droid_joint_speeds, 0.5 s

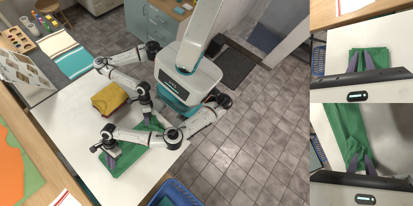R joints 78 33 -84 139 -115 80 137, 318 -12 48, 23 35 -91, -48 -77 -42, 26. L joints 91 -7 -104 52 -112 84 66, 640 31 39, 41 32 -85, 14 -95 -29, 23. Torso joints 360. Base. Camera 553 207 980, -35 -26 -90, -70 71 7

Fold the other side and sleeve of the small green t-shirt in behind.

[0.13, 0.24, 0.18, 0.03, 0.46, -0.02, -0.59, 0.76, 0.14, 0.52, 0.19, 0.74, 0.14, -0.02, 0.10, 0.78, 0.000, 0.000, 0.000, 0.000]
